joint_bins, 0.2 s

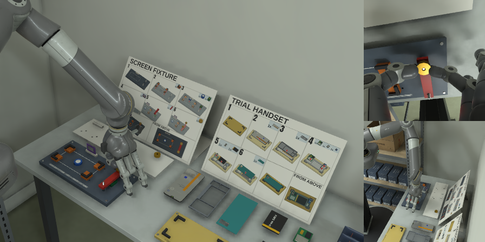R joints -20 71 -49 112 70 54 20, 498 -179 48, 0 0 -100, -46 -89 0, 17, tips 0 -23 157, 30 100 174, 0 18 159, -30 95 176. Torso joints 905. Base. Camera -378 -623 964, 79 21 -58, 31 -95 8

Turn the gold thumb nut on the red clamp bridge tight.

128 128 128 128 128 129 131 4 128 128 128 128 126 129 128 128 128 128 128 128 128 128 128 128
